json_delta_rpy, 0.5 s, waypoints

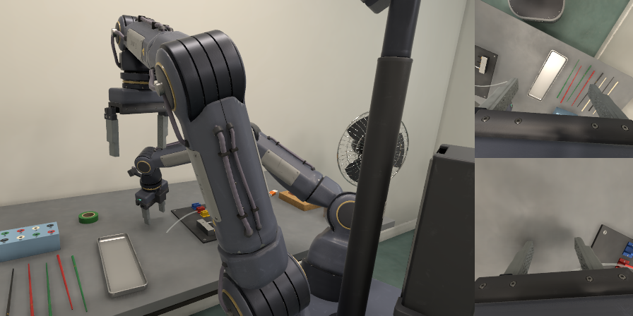R 667 -76 832, 18 -25 -95, 14 -95 28, 64. L 411 173 1154, 0 0 -100, 0 100 0, 110. Base. Camera -145 586 1309, 57 -79 -25, -80 -60 6

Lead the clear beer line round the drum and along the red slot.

{"right": {"position": {"x": -15.8, "y": 19.8, "z": 86.6}, "rotation": {"roll": 1.0, "pitch": 0.2, "yaw": -1.5}}, "left": {"position": {"x": -0.2, "y": 0.0, "z": 0.1}, "rotation": {"roll": 0.0, "pitch": -0.1, "yaw": 0.0}}, "base": {"forward": 0.2, "left": 0.2, "turn_left": 0.0}}
